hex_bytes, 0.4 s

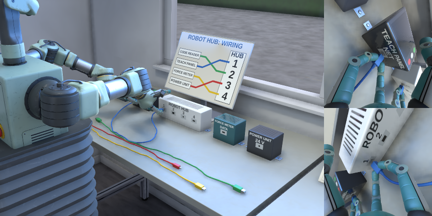R -13 643 1590, 51 71 48, -52 71 -48, 70, tips 0 -102 134, 13 0 144, -14 0 144. L -132 641 1717, 55 69 47, 51 -72 47, 68, tips 0 99 135, 13 0 144, -13 1 144. Base. Camera 692, 0 37 93, 100 0 0

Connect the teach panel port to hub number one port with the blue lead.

8027A885580080080086B8008008008008008008008008008098518608008008008B4800800800800800800800800800800800800
